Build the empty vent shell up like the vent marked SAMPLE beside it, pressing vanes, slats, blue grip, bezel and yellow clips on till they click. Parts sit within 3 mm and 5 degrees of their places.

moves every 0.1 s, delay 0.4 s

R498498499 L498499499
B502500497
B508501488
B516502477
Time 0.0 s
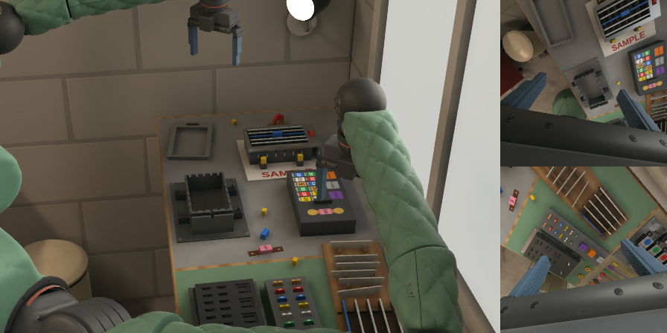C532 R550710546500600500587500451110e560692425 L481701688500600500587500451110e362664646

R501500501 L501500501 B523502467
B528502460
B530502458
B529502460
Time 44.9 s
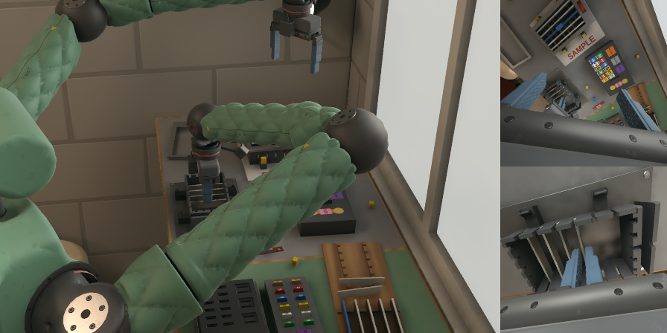C532 R477772640500600500516500401008e547673544 L529700680500600500576500434110e404663663

R550498460e525508450
R550498460500502500500e524511449
R549499459e522514449
R547498461499502499500e518514452
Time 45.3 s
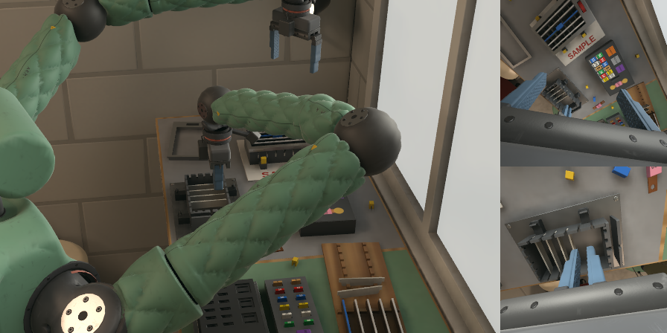C532 R486759633500600500515500401012e552668530 L529700680500600500575500434110e404663663

R547498461499502499500e516515451
R548499461e514516450
R548499461500501500500e511516450
R547499462500502500500e509517452
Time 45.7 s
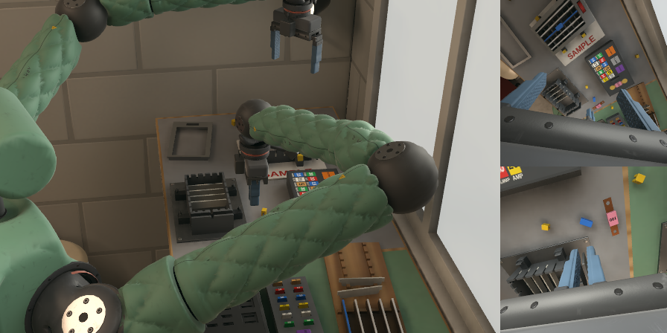C532 R505759618499600501513501401012e562670506 L530700680500600500576500434110e404663663

R547498462e507519454
R547498462499502499500e505518455
R547499461499502499500e502518457
R545500464e501518461
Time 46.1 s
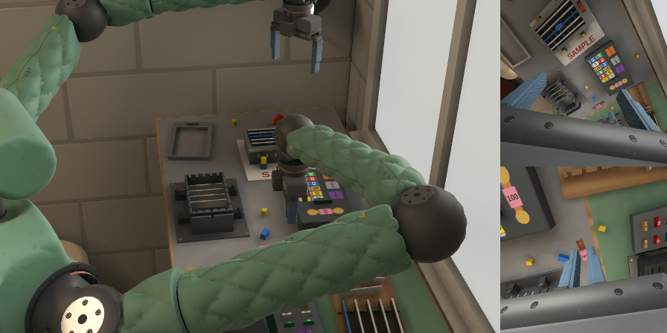C532 R529759599499600500510500401012e568676482 L530700680500600500576500434110e404663663

R542503466500502500500e500519465
R530511475e501516479
R517521485
R507525493499500499500
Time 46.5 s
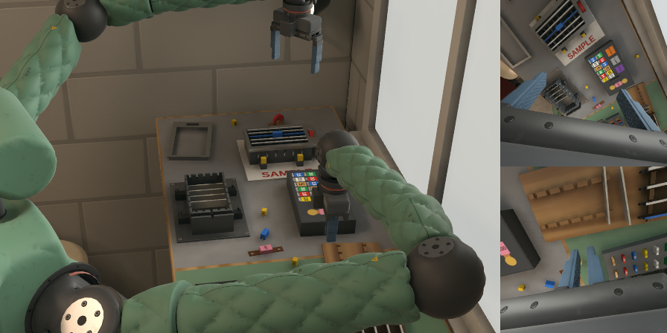C532 R547759585499600500508500400012e570682460 L530700680500600500576500434110e404663663

R501524498
R499516500
hold
hold
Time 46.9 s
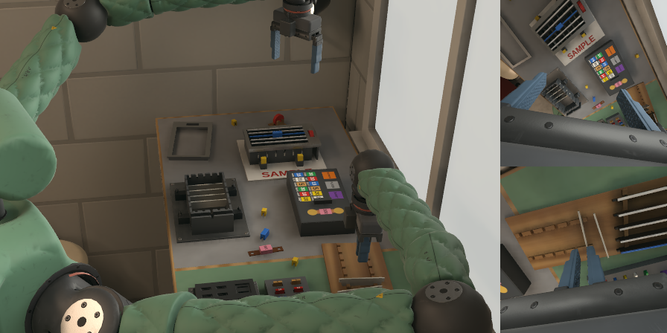C532 R563762573499600501506501400012e570690447 L530700679500600500576500434110e404663663

hold
hold
hold
hold
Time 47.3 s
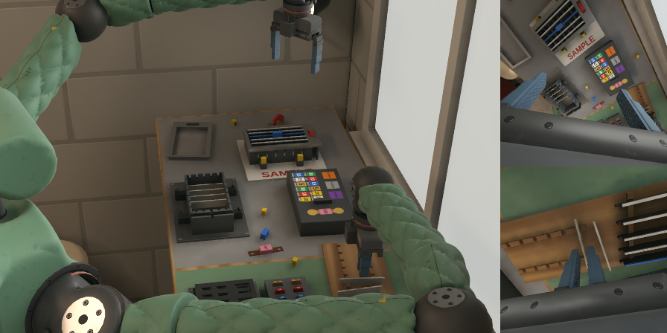C532 R564772571500600500506500400012e571692447 L530701680500600500576500434110e404663663

R497498501
R497498501
hold
hold
R499505500
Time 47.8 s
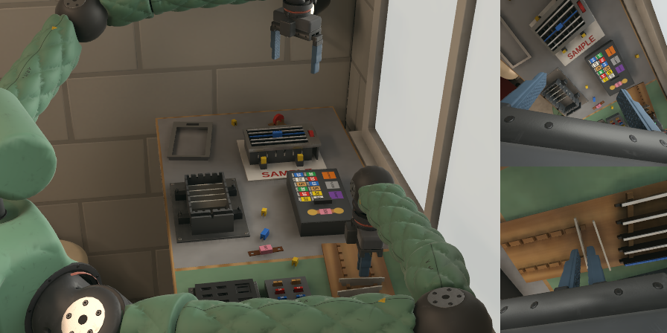C532 R564771571500600500506500400012e571692447 L530700680500600500576500434110e404663663

R499511501
R499513501e503503510
R499510501e502501509
R499505500
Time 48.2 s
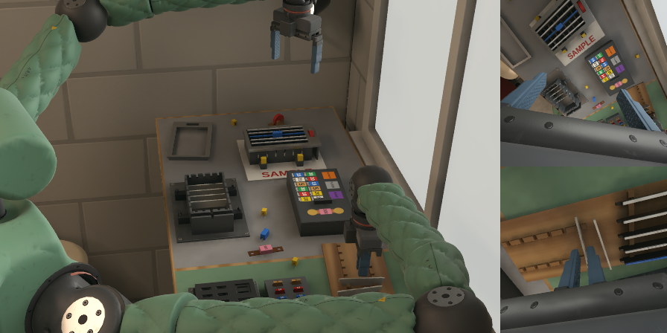C532 R564771572500600500506500400012e571692448 L530700680500600500576500434110e404663663

R498501499500501500488
hold
R499499500
hold
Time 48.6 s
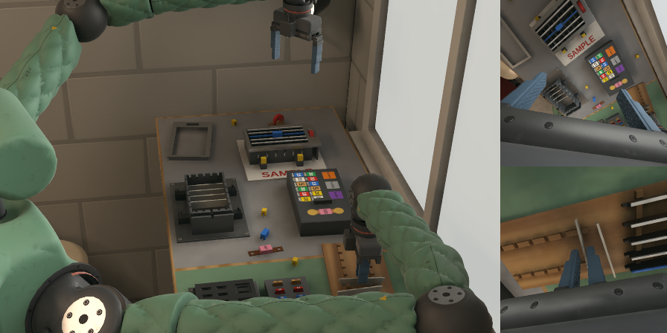C532 R564777572500600500506500400012e571693449 L530700680500600500576500434110e404663663

R499497500
R499488500
R499476500
R498464500
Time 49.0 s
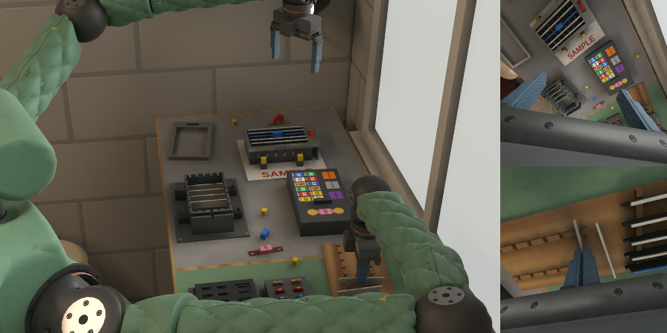C532 R564777572500600500505500400002e571693449 L529700680500600500576500434110e404663663

R495457502e497485504
R486457509500499499500
R474466518
R462480527500498500500e501482537
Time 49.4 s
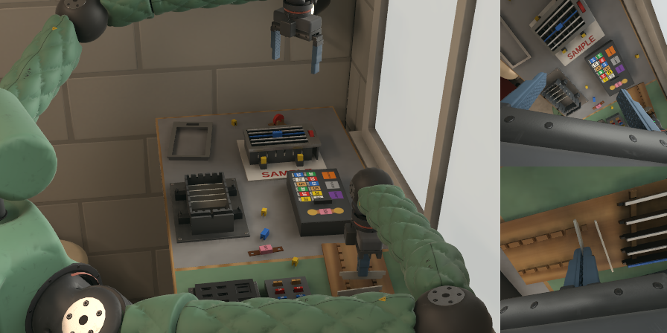C532 R564771572500600500505500400002e571693448 L530700680500600500576500434110e404663663

R454491534e501482547
R450498536500498500500e501484552
R449499536e499486554
R450498535501498501500e497488554
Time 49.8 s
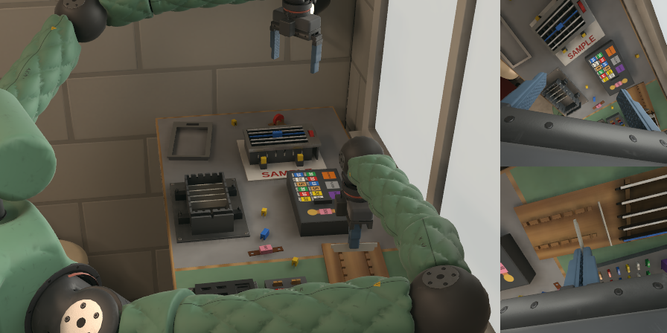C532 R558757576501600500506500400002e570685451 L529700680500600500576500434110e404663663

R449498535e494488557
R449498536500498500500e493489558
R450499535500498500500e490491558
R450499536500498500500e488492559
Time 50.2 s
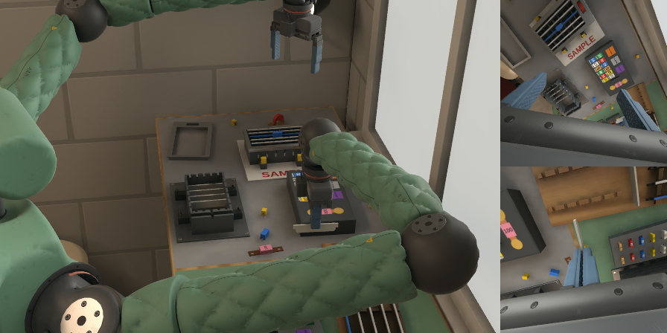C532 R536755592500600500508500400002e569677470 L530701680500600500575500434110e404663663

R450498536501498500500e486494558
R449498536501498500500e483495559
R449499536e481497559
R450498536500498500500e479499557
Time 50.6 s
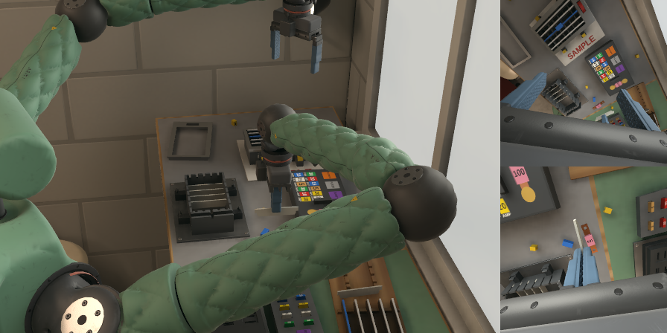C532 R515755607500600500511500401002e565671492 L530700680500600500576500434110e404663663

R452500534e478501555
R460506528e481505546
R471513520501499500500e487509536
R484518510e495514524
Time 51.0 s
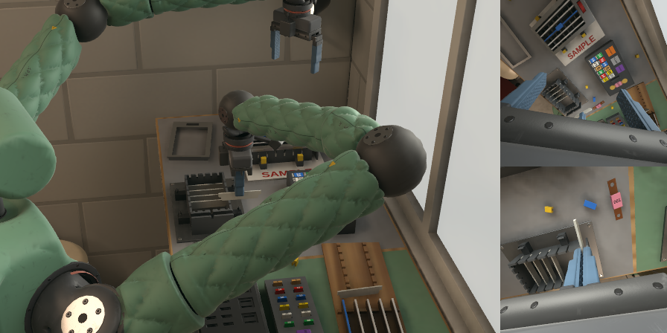C532 R494755623500600500514500401002e557666516 L529700680500600500576500434110e404663663

R493518503e500515515
R499511500e502513508
Re501508505
hold
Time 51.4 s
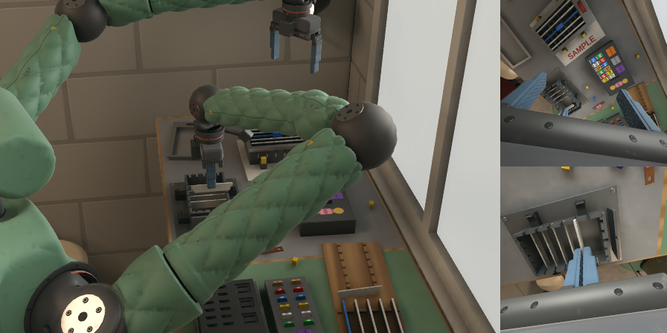C532 R479759634501600500516500401002e549665534 L529700680500600500575500434110e405663663

hold
hold
R500499499
R500499498
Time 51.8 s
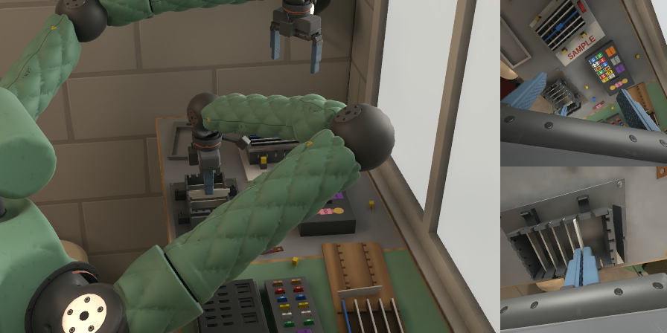C532 R478763635500600500516500401002e548668538 L529700680500600500576500434110e404663663

R501500498
R501499498
hold
hold
hold
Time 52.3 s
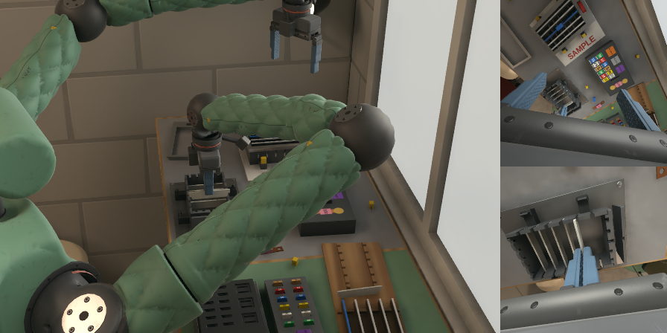C532 R478764634500600500516500401002e548668537 L529700680500600500576500434110e404663663

R498503500
R497507500500500501500
R497509500
R498509499
R499510499
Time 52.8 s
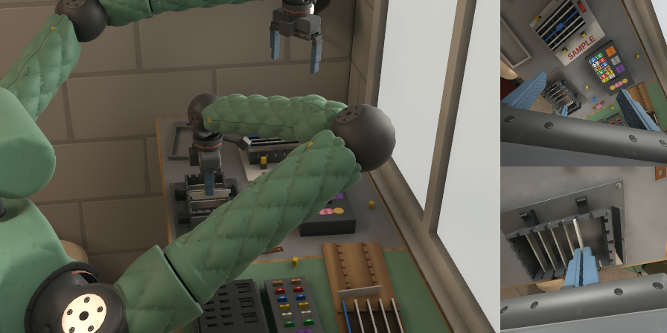C532 R479764634500600500516500401002e549668537 L529700680500600500576500434110e404663663

R500511499
R500513499e500510508
R499513499
R499511499
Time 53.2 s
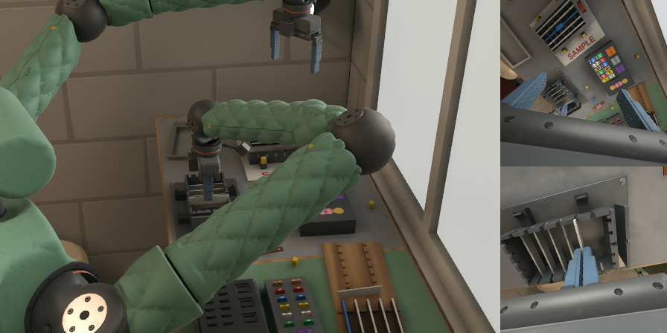C532 R478768634499600500516500401002e549670538 L529700680500600500576500434110e404663663

R499510499
R499509499
R499511499
R499512499
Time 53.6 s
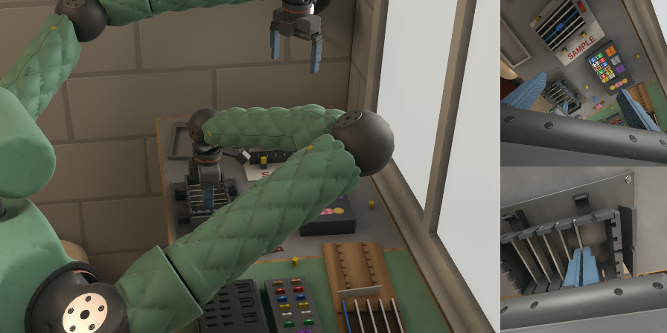C532 R478774634499600500516500401002e549672540 L529700680500600500576500434110e404663663

R499511499
R499507499
R499502499
R499500499
